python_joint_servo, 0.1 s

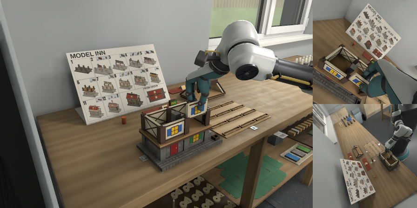R joints 22 -5 84 -39 -86 55, 515 -287 147, -2 -4 -100, 52 -86 2, 4, tips 15 37 125, 24 55 126, 6 55 126, -10 42 57, -22 41 52. Torso joints 463. Base. Camera 673 275 400, -6 -92 -40, -100 7 -2
arm.servo_j([0.381, -0.095, 1.464, -0.677, -1.504, 0.963])
arm.gripper.move(0.004)
arm.move_thumb(0.015, 0.037, 0.125)
arm.move_index(0.024, 0.055, 0.126)
arm.move_middle(0.006, 0.055, 0.126)
arm.move_ring(-0.010, 0.042, 0.057)
arm.move_little(-0.022, 0.041, 0.052)
torso.move(0.463)
base.move(0.000, 0.000, 0.000)

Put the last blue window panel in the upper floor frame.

arm.servo_j([0.378, -0.095, 1.455, -0.681, -1.494, 0.969])
arm.gripper.move(0.000)
arm.move_thumb(0.016, 0.046, 0.122)
arm.move_index(0.023, 0.050, 0.124)
arm.move_middle(0.006, 0.050, 0.124)
arm.move_ring(-0.011, 0.041, 0.057)
arm.move_little(-0.021, 0.041, 0.052)
